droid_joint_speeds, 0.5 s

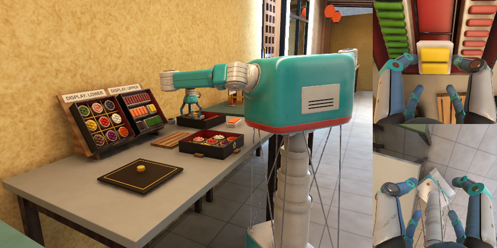R joints 77 79 -71 137 93 -83 -111, 327 -270 893, 0 -1 -100, -99 -10 0, 80, tips 0 -47 123, 47 0 123, 0 46 123, -46 0 123. L joints 71 61 -65 92 -94 88 -58, 508 302 854, 0 1 -100, -24 -97 -1, 72, tips 0 44 123, 44 0 123, 0 -41 123, -41 0 123. Torso joints 372. Base. Camera -928 861 1188, 91 -34 -24, -35 -93 -4

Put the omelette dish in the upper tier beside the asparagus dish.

[0.00, 0.00, 0.00, 0.00, 0.00, 0.00, 0.00, 0.37, 0.000, 0.000, 0.000, 0.000, 0.000, 0.000, 0.000, 0.000, 0.000, 0.000, 0.000, 0.000, -0.10, -0.06, -0.05, -0.05, -0.10, -0.12, -0.02, 0.61, 0.000, -0.013, -0.003, -0.023, 0.000, -0.005, 0.000, 0.023, -0.004, 0.023, 0.000, -0.004, 0.000, 0.000, 0.000, 0.000]
